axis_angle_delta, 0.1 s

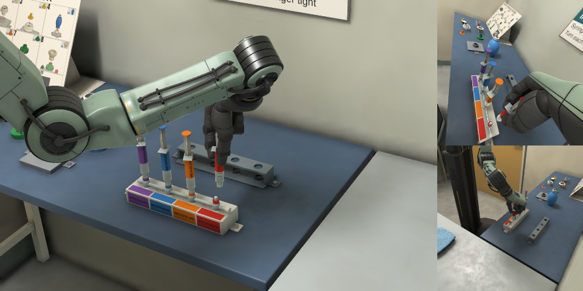R 418 -381 152, -12 9 -99, 89 45 -7, 8, tips 20 41 148, 31 68 150, 8 68 150, -13 52 68. Base. Camera -734 -680 903, 82 21 -52, 22 -97 -5

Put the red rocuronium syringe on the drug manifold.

position: -1.0 0.4 -0.3; rotation: -0.99 -0.15 -0.01 1.2; gripper: 0.0; thumb: 0.1 1.0 -0.3; index: -0.1 -0.4 -0.1; middle: 0.0 -0.4 -0.3; ring: 0.0 0.0 0.0
base: 0.0 0.0 0.0
